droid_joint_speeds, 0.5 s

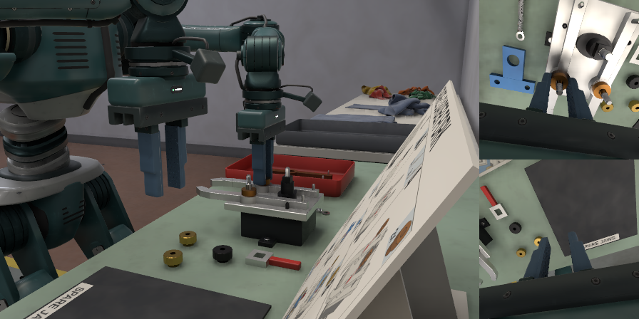R joints 95 57 -92 104 -86 91 -123, 453 -268 152, 0 0 -100, -15 -99 0, 27. L joints 88 16 -96 88 -91 83 -109, 465 19 83, 0 0 -100, -1 -100 0, 24. Torso joints 426. Base. Camera 727 -672 294, -40 89 -24, 91 40 -2

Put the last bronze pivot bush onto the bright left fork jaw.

[0.00, 0.00, 0.00, 0.00, 0.00, 0.00, 0.00, 0.75, -0.01, 0.01, 0.00, 0.00, 0.00, -0.01, -0.02, 0.65, 0.000, 0.000, 0.000, 0.000]
